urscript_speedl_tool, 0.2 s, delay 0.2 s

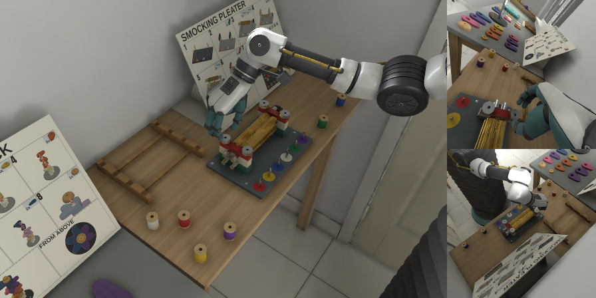R 31 670 727, 0 100 -1, -79 -1 -61, 33, tips 15 23 124, 24 71 125, 6 71 125, -10 40 66, -22 39 60. Base. Camera 789, 2 71 70, 100 -3 0

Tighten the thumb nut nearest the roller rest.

speedl(in_tool([0.000, 0.000, 0.000, 0.00, 0.00, 0.00]), a=5)
rq_move(167)
set_thumb([0.000, 0.000, 0.000])
set_index([0.000, 0.000, 0.000])
set_middle([0.000, 0.000, 0.000])
set_ring([0.000, 0.000, 0.000])
set_little([0.000, 0.000, 0.000])
set_base([0.000, 0.000, 0.00])
